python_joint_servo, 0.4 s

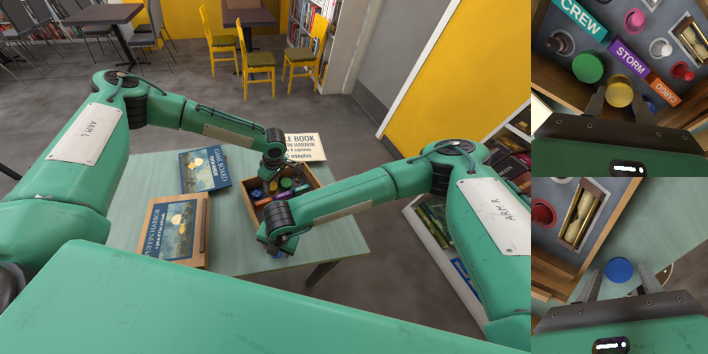R joints 81 9 -114 119 -111 73 -54, 333 27 17, 0 0 -100, -19 -98 0, 62. L joints 92 25 -116 99 87 -65 -41, 555 88 51, 0 0 -100, -90 43 0, 46. Torso joints 654. Base. Camera 130 17 639, 61 14 -78, 22 -98 0
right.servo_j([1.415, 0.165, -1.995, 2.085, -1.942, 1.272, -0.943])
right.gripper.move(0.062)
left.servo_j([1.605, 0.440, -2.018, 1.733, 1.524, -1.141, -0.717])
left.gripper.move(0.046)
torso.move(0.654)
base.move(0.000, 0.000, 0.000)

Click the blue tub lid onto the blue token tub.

right.servo_j([1.406, 0.169, -2.001, 2.079, -1.953, 1.260, -0.949])
right.gripper.move(0.041)
left.servo_j([1.587, 0.431, -2.031, 1.715, 1.513, -1.122, -0.725])
left.gripper.move(0.041)
torso.move(0.656)
